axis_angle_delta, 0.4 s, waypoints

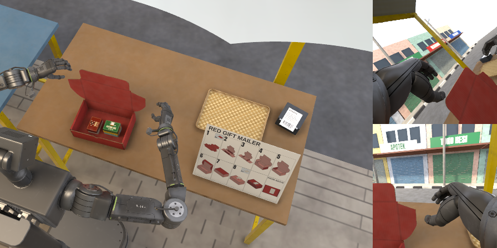R 572 -264 1072, 41 70 -58, 90 -20 40, 39, tips 12 14 104, 18 65 106, 3 65 105, -11 65 102, -23 67 92. L 544 130 1192, 52 -50 -69, -48 50 -72, 41, tips 13 -13 104, 18 -66 105, 3 -66 105, -11 -67 102, -23 -69 92. Base. Camera -167 -603 2533, 44 12 -89, 33 -94 4

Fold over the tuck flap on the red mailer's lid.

right position: 2.1 0.7 -3.2; rotation: 1.00 -0.07 -0.01 18.9; thumb: 0.0 -0.1 0.0; index: 0.0 0.0 0.0; middle: 0.0 0.1 0.0; ring: 0.1 0.1 0.0; little: 0.0 0.0 0.0
left position: 3.7 -3.7 -2.0; rotation: -0.67 0.69 0.29 27.1; gripper: 4.1; thumb: 0.0 0.0 0.0; index: 0.0 0.0 0.0; middle: 0.0 0.1 0.0; ring: 0.0 0.0 0.0; little: 0.0 0.1 0.0
base: 0.0 0.0 0.0
